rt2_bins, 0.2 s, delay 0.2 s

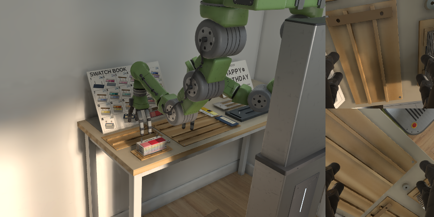R 425 -21 85, 0 1 -100, -67 74 1, 125, tips 19 -70 147, 18 71 147, -18 70 146, -18 -70 147. L 542 180 62, -1 1 -100, -99 15 1, 126, tips 18 72 146, 18 -72 147, -18 -71 147, -18 72 147. Base. Camera -585 902 711, 73 -56 -39, -59 -81 4

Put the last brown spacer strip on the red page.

0 130 89 124 128 127 160 3 128 128 128 128 128 128 128 128 128 128 128 128 133 113 122 127 128 138 0 128 128 128 128 128 128 128 128 128 128 128 128 128 128 128
